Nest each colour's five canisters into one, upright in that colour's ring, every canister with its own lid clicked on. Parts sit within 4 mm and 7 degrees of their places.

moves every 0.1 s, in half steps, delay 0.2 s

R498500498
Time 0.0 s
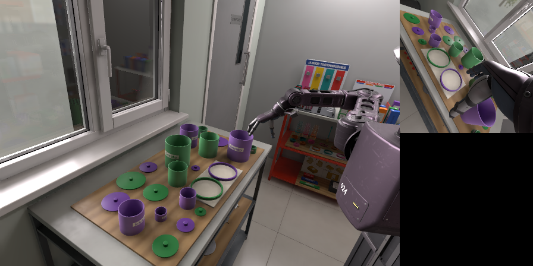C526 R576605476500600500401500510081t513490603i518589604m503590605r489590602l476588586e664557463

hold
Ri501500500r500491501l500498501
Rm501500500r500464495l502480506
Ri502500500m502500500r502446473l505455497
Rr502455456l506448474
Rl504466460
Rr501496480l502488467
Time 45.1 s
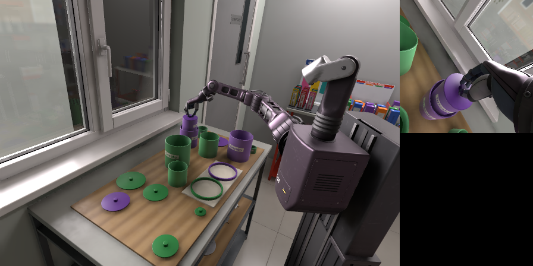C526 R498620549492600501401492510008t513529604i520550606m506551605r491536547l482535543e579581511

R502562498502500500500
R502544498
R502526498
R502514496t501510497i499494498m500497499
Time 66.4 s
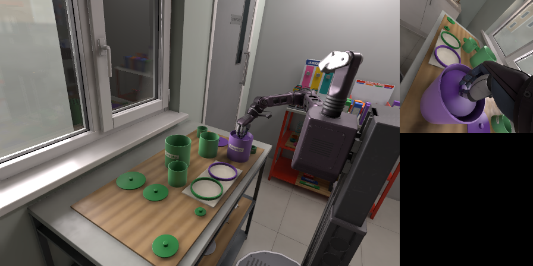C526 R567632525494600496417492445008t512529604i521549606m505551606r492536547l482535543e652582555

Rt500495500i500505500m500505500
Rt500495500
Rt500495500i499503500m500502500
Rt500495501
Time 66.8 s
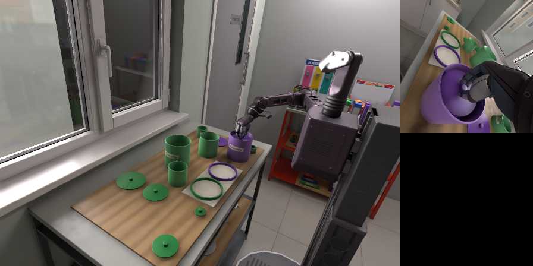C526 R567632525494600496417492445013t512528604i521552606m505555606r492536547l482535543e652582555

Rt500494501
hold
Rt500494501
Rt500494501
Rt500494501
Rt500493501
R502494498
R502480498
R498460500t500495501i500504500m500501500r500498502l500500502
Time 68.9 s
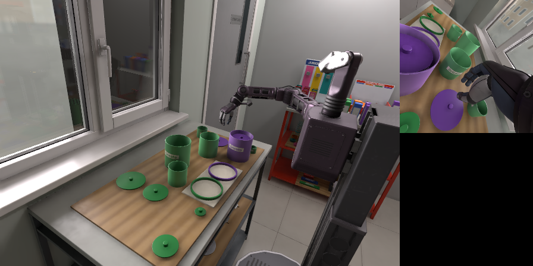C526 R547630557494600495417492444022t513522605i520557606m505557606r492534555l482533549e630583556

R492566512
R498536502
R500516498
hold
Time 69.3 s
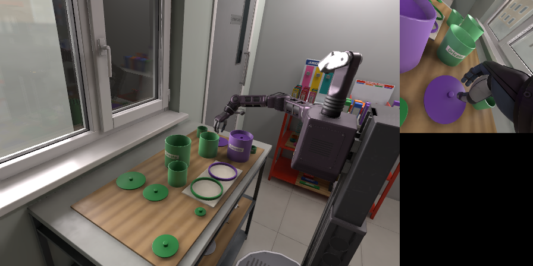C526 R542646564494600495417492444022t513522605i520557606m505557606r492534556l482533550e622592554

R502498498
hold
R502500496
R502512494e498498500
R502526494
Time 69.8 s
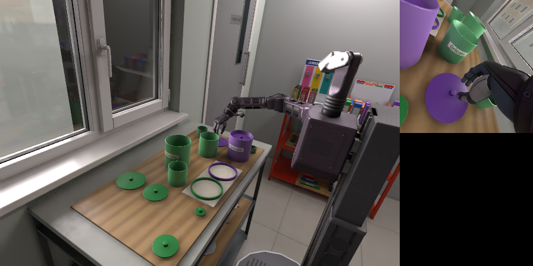C526 R542649564493600495417492444022t513522605i520557606m505557606r492534556l482533550e621593554

R502536494
R502538494
R502532496
R500524498t500506500i500492500m500494500
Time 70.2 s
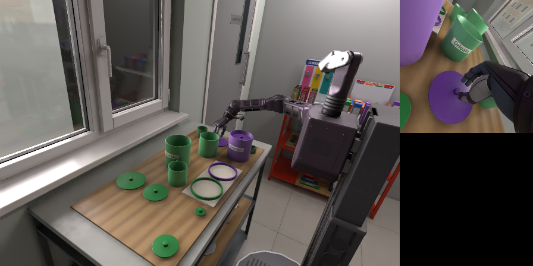C526 R543654563494600495417492444022t513522605i520557606m505557606r492534556l482533550e621594554

R500514498
R500506498t500506500i500492499m500494500
R502502498t500505500i500492499m500494500
Rt500500499i500497499m500494499
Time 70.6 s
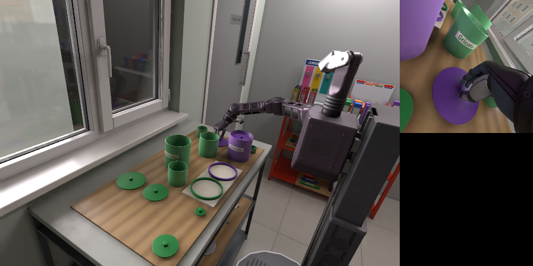C526 R542659563493600495417492444012t513526605i520551606m505552606r492534556l482533550e620597553

Rt500507498i499496499m500497498
Rt501514495i498494497m499495496r500500497l500500498
R502500498t502517494i498493497
R500492498t502513496i499494498l501500498
R500480496m500495498r500500498l501501498
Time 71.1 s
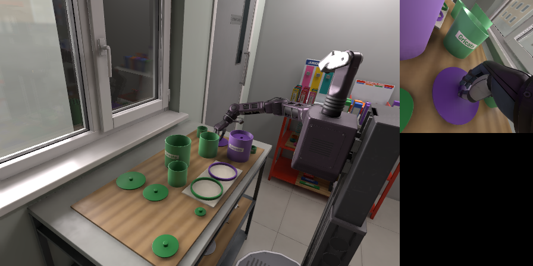C526 R543659563493600496417492444009t512527605i520548606m505549605r492534555l482533549e620597553

R500458496i499493498r500500498
R502432496t501512496r500500498l500500498
R502408494t501513496i498492497m500494498r500500498l500500498
R506396490t501515495i498491497m500493497r500500498e524446510
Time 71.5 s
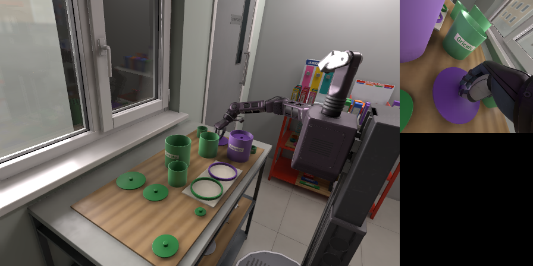C526 R543656563494600496417492444008t513528604i520549606m505550605r492534552l483534547e621595553

R510392482t502516494i498491496r500500498l500500498e524444510
R515392474r500500498e534446505
R521396462r500501498l500501499
R529408449
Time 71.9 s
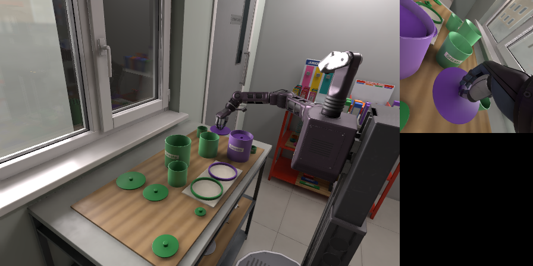C526 R544637562493600496417492444008t512529604i520548606m505550605r492534549l482534544e625586555

R539428433
R548454421
R556478411m499492497r499501499l500500499
R558494405
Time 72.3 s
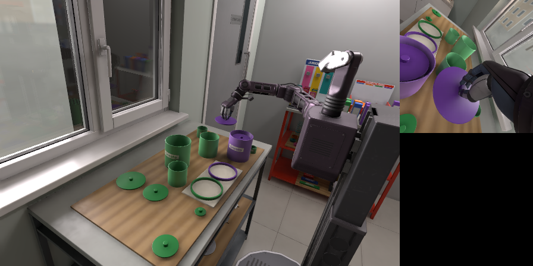C526 R549618553493600496417492444008t513529604i520549605m506550605r492535548l482535543e634578556

R558506407
R552514413e550502493
R541520433
R523522458
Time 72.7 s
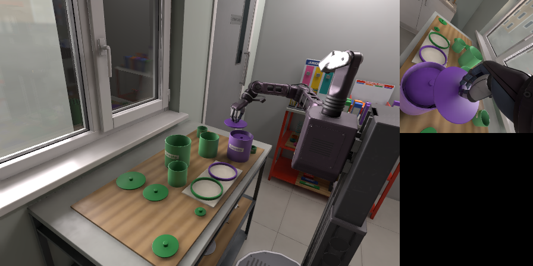C526 R561616535493600496417492444008t513529604i520549605m505549605r491536547l482535543e647578556

R512518480
R504510492
hold
hold
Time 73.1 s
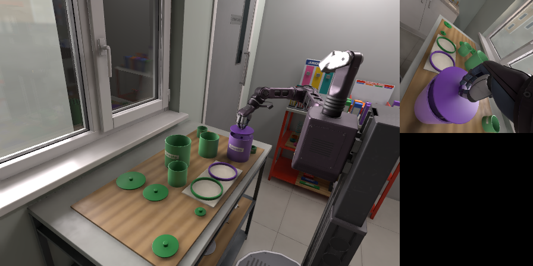C526 R567620526493600496417492444007t513529604i520549605m505549605r491536547l482535543e652579555

hold
hold
hold
R496500500
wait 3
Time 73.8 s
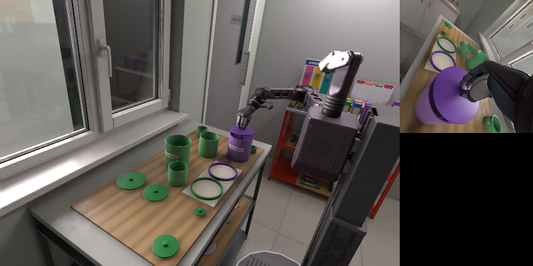C526 R567620526493600496417492444007t513529604i520549605m505549605r491536547l482535543e652579555

R502504496
R504508494
R504510494
R502512494
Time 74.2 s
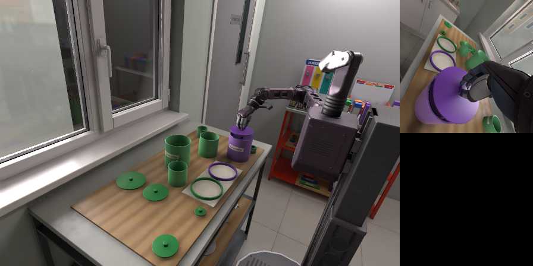C526 R566621526493600496417492444007t513529604i520549605m505549605r491536547l482535543e652579555

R502514496
R500516498
R500516498
R500518498t501515495m500492496
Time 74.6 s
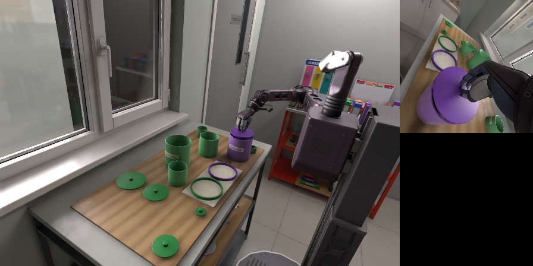C526 R567624525493600495417492444007t513529604i520549605m505549605r491536547l482535543e652580555

R500522498
R498524498
R498530500
R498536500
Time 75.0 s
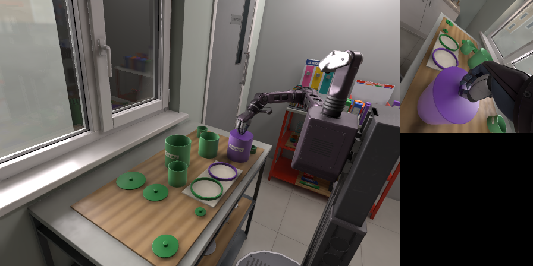C526 R567627526493600496417492444007t513529604i520548605m505549605r491536547l482535543e652581555

R498538500
hold
hold
R496532500
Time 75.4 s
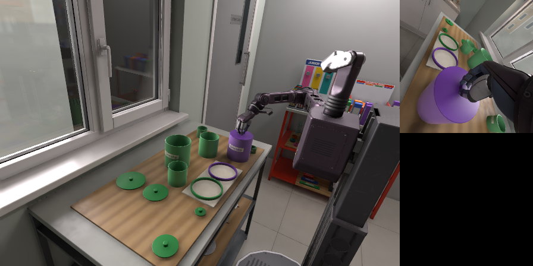C526 R567627526492600496417492444007t512530603i520549605m505550605r491536547l482535543e652581555

R496524500
R496508500
R496488498
R496458496
R494428490t502516494m500493497
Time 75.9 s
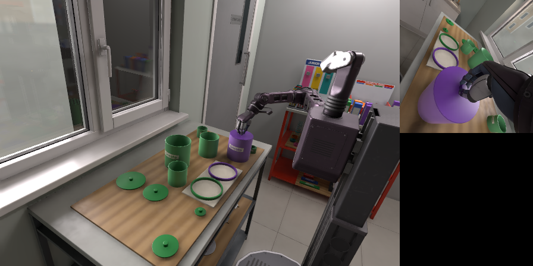C526 R567627526494600496417492444007t513530604i520549605m505550605r491536547l482535543e652581555

R490406478e488466500
R483400468500498500500e474456501
R475406456500494500500
R467422445500494500500
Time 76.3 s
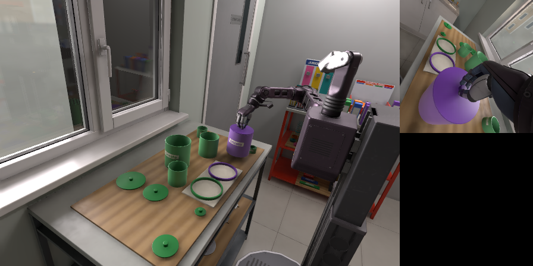C526 R566616524494600496417492444008t513529604i520549605m505550605r491536547l482535543e651578555

R459444431500492500500
R452464419500490500500
R446486411500488500500
R444504409500488500500e412474488
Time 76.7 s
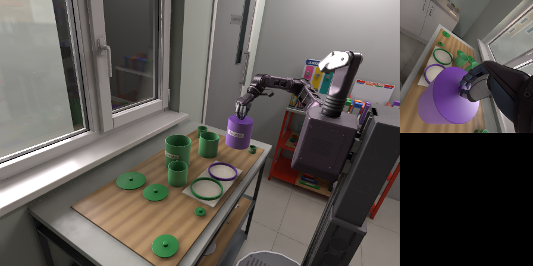C526 R560601514494600496420493441008t513529604i520549605m505550605r491536547l482535543e640569555

R448522411500490502500e416482484
R452534417500490502500e420492482
R461544429500492502500e428502481
R467546445500494500500e440508483
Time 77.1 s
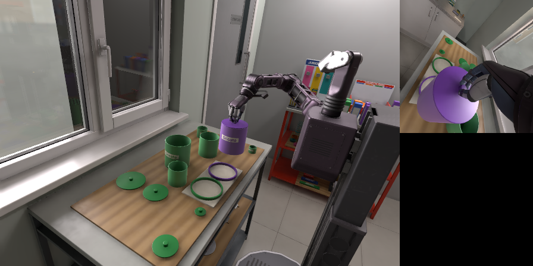C526 R549601497495600495425493435008t513529604i520549605m505550605r491536547l482535543e622564552

R477544458e454514487
R485536472498498502500e472514493
R494524484e488506496
R500514492e496502498
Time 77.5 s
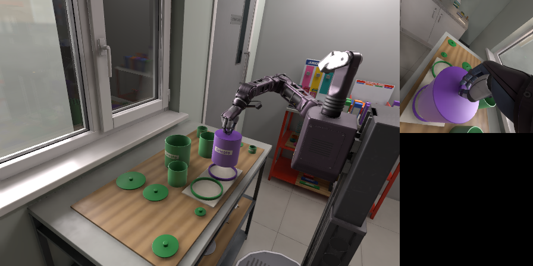C526 R542610485495600495428493431008t513529604i520549605m505550605r491536547l482535543e609565549

Re498506500
hold
hold
Rt501517494i499492498
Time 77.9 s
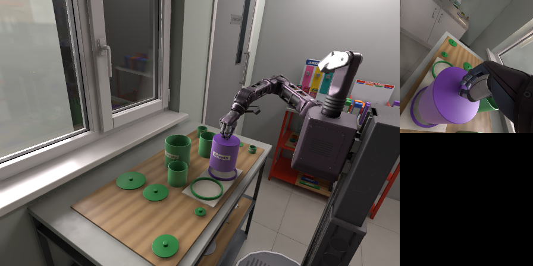C526 R541615483494600494428492431008t513529604i520549605m505550605r491536547l482535543e607566548

hold
hold
hold
R502496496
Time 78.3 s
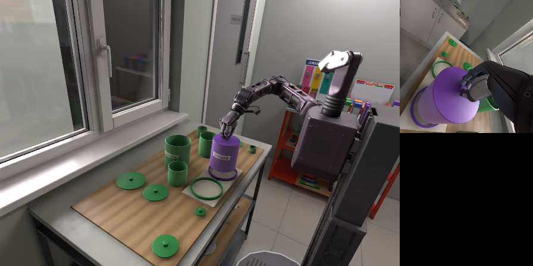C526 R541615483494600494428492431007t513529604i521549606m505550605r491536547l482535543e607567548

hold
hold
hold
hold
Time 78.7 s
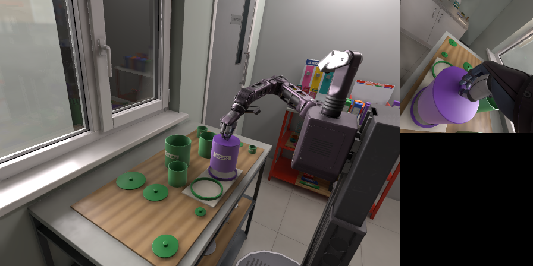C526 R541615483494600494428492431007t513529604i521549606m505550605r491536547l482535543e607567548

R502496496
hold
hold
hold
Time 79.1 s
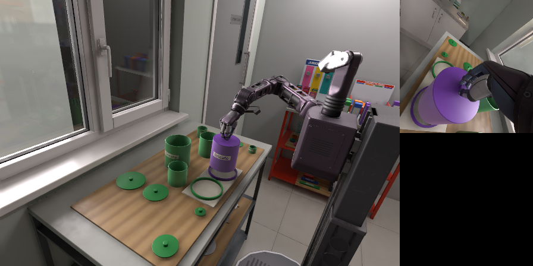C526 R541615483494600494428492431007t513529604i521549606m505550605r491536547l482535543e607567548

hold
hold
hold
hold
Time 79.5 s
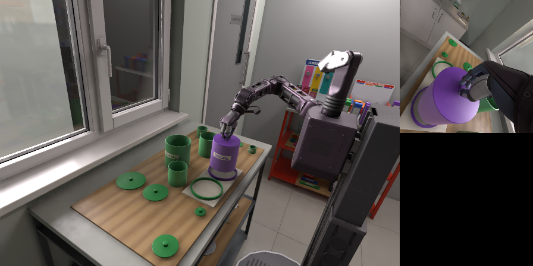C526 R541614483494600494428492431007t513529604i521549606m505550605r491536547l482535543e607567548

hold
hold
hold
Ri497491497
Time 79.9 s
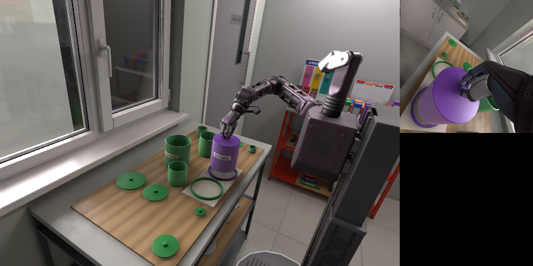C526 R541614483494600494428492431007t513529604i521549606m505550605r491536547l482535543e607567548

hold
hold
hold
hold
